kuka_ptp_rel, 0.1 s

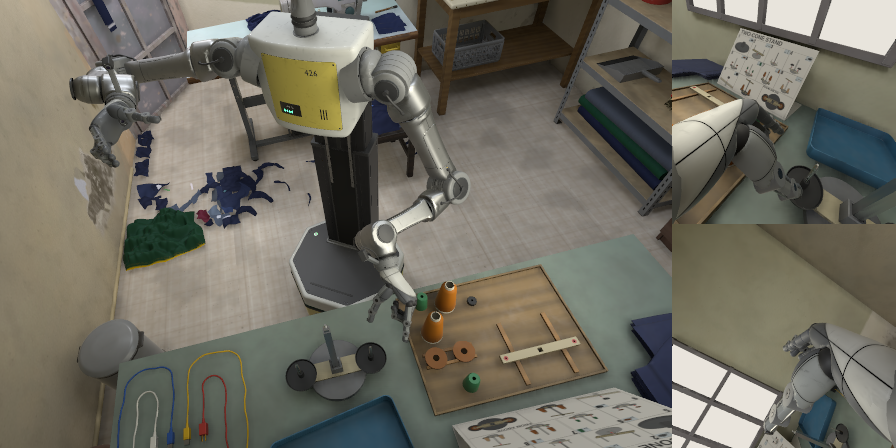R joints 26 79 -3 126 -104 22 -66, 533 -184 606, 23 97 8, 97 -22 -5, 104, tips 9 -10 133, 25 112 135, 7 113 135, -11 113 131. L joints -3 31 -23 117 -26 -77 130, 561 382 134, 73 -11 -67, -17 -99 -2, 58, tips 10 0 134, 16 -101 137, 7 -47 80, -11 -43 71. Torso joints 824. Base. Camera 965 495 1104, -54 -29 -79, -37 92 -9

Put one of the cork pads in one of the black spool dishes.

R: PTP_REL {A1 -0.28, A2 0.00, A3 -0.03, A4 -0.03, A5 0.07, A6 -0.26, A7 -0.24}
L: PTP_REL {A1 -2.12, A2 4.35, A3 2.56, A4 1.11, A5 5.37, A6 3.94, A7 -2.23}
L: GRIP(53.9)
L: SET_thumb({thumb_x 0.6, thumb_y -1.9, thumb_z 0.1})
SET_torso({t1 1.3})
